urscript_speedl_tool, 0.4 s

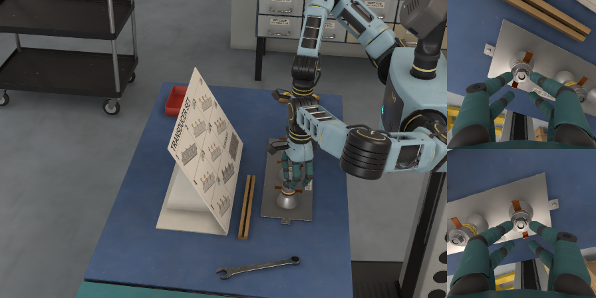R 245 1078 1617, 0 100 0, 37 0 93, 24, tips 19 -20 131, 19 20 131, -19 20 131, -19 -20 131. L 216 1079 1390, 0 100 0, -28 0 96, 25, tips 19 20 131, 19 -21 132, -19 -20 131, -19 20 131. Base. Camera 1164, 1 58 82, 100 -2 0

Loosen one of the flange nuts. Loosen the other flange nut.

speedl(in_tool([0.013, -0.035, 0.000, 0.00, -0.02, 2.11]), a=5) # right
rq_move(200) # right
set_thumb([0.000, 0.000, 0.000]) # right
set_index([0.000, 0.000, 0.000]) # right
set_middle([0.000, 0.000, 0.000]) # right
set_ring([0.000, 0.000, 0.000]) # right
speedl(in_tool([0.015, -0.034, -0.002, 0.00, 0.00, 2.09]), a=5) # left
rq_move(198) # left
set_thumb([0.000, 0.000, 0.000]) # left
set_index([0.000, 0.000, 0.000]) # left
set_middle([0.000, 0.000, 0.000]) # left
set_ring([0.000, 0.000, 0.000]) # left
set_base([0.000, 0.000, 0.000])
